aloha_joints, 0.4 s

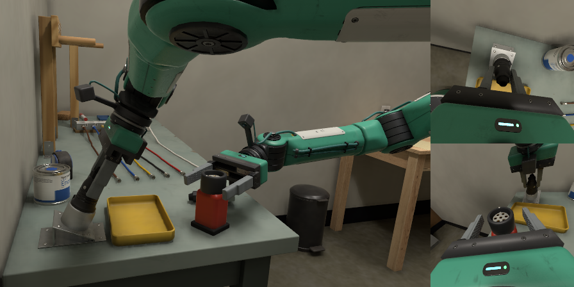R joints 51 25 -73 84 -47 25 -81, 626 94 91, 17 97 -17, 98 -18 0, 90. L joints 87 25 -106 70 66 -77 108, 773 240 91, 29 34 -89, 82 -57 5, 36. Torso joints 648. Camera 292 642 320, 50 -84 -22, -85 -52 7
[1.525, 0.440, -1.844, 1.222, 1.152, -1.343, 1.877, 0.33, 0.882, 0.431, -1.272, 1.457, -0.821, 0.438, -1.420, 0.82, 0.648]

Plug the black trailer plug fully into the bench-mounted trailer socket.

[1.531, 0.439, -1.841, 1.227, 1.155, -1.350, 1.871, 0.56, 0.880, 0.434, -1.269, 1.456, -0.819, 0.444, -1.423, 0.82, 0.648]
